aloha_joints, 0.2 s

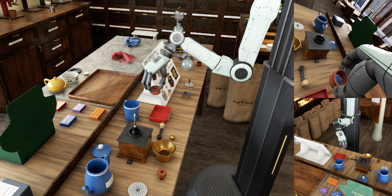R joints 25 0 117 25 -89 -39, 516 -91 218, 1 0 -100, 94 34 1, 44, tips 20 24 148, 31 87 150, 8 86 150, -13 51 67. Torso joints 837. Base. Camera 697 994 817, -11 -85 -52, -99 13 0
[0.436, 0.001, 2.044, 0.443, -1.550, -0.678, 0.38, 0.020, 0.024, 0.148, 0.031, 0.087, 0.150, 0.008, 0.086, 0.150, -0.013, 0.051, 0.067, 0.837, 0.000, 0.000, 0.000]

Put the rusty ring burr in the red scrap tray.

[0.551, -0.035, 2.049, 0.496, -1.582, -0.797, 0.25, 0.021, 0.039, 0.146, 0.030, 0.079, 0.148, 0.008, 0.078, 0.148, -0.013, 0.051, 0.067, 0.837, 0.000, 0.000, 0.000]
